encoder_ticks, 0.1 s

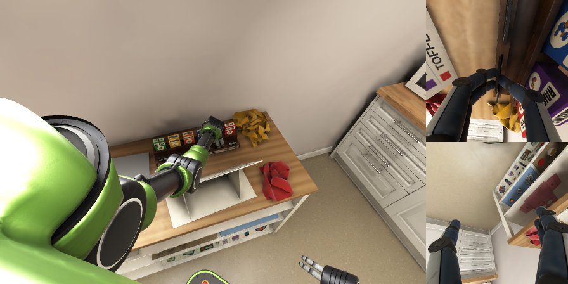R joints -3 -26 119 -32 -80 -77, 367 -240 122, 32 17 -93, -1 98 18, 126, tips 0 -75 146, 12 74 147, -12 74 147. L joints 15 33 42 -18 -37 -131, 700 375 77, 14 -17 -97, 68 74 -3, 0, tips 0 9 145, 12 -7 146, -12 -7 146. Torso joints 837. Base. Head 32 52. Camera 97 41 975, 52 33 -79, 53 -85 0
2011,1753,3398,1688,1143,1174,126,0,-75,146,12,74,147,-12,74,147,2214,2423,2523,1839,1623,552,0,0,9,145,12,-7,146,-12,-7,146,837,0,0,2048,2413,2640

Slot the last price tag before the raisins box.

2011,1753,3398,1688,1143,1174,126,0,-75,146,12,74,147,-12,74,147,2211,2438,2489,1815,1643,580,0,0,-2,141,12,3,141,-12,3,141,837,0,0,2048,2411,2640
